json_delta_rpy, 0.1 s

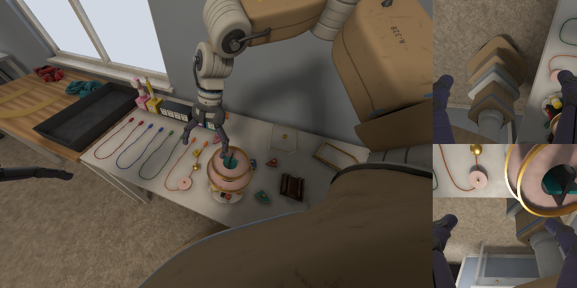R 340 -134 249, -18 24 -95, -80 -60 0, 110, tips 0 -68 146, 0 59 147. L 309 229 321, 0 0 -100, 76 -65 0, 126, tips 0 75 146, 0 -74 147. Base. Head -29 52. Camera 86 -36 612, 54 -30 -79, -48 -88 0

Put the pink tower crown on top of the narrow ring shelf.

{"right": {"position": {"x": 8.1, "y": 17.7, "z": -12.7}, "rotation": {"roll": -0.1, "pitch": 0.2, "yaw": -1.3}, "grip": 0.76, "thumb": {"thumb_x": 0.0, "thumb_y": 1.5, "thumb_z": 0.0}}, "left": {"position": {"x": -0.2, "y": 0.4, "z": 0.0}}}
